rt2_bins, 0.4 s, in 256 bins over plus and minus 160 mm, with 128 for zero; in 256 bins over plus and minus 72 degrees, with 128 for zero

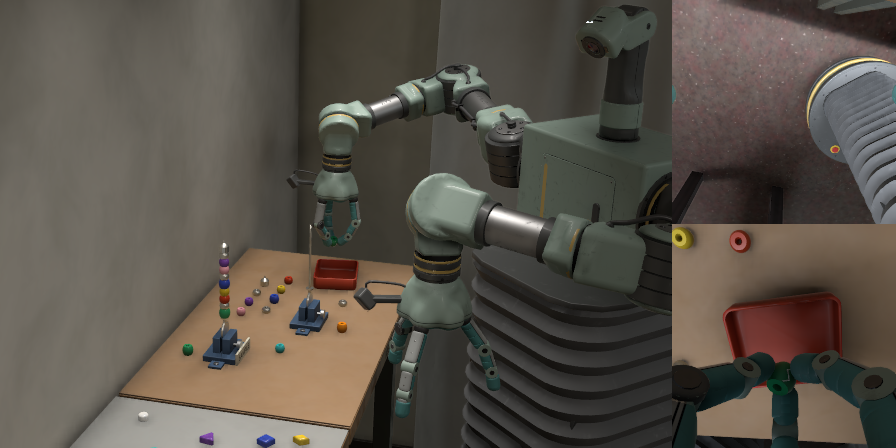R 192 -593 94, 4 1 -100, -95 -31 -4, 14, tips 0 -16 146, 12 7 146, -13 9 146. L 495 170 201, 0 0 -100, 0 -100 0, 142, tips 0 82 147, 71 -41 147, -71 -41 147. Base. Camera 1225 1135 844, -49 -81 -34, -86 51 2

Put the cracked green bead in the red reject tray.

0 128 128 113 128 129 132 254 128 127 128 130 129 129 126 129 129 128 128 128 128 128 128 0 128 128 128 128 128 128 128 128 128 128 128 128
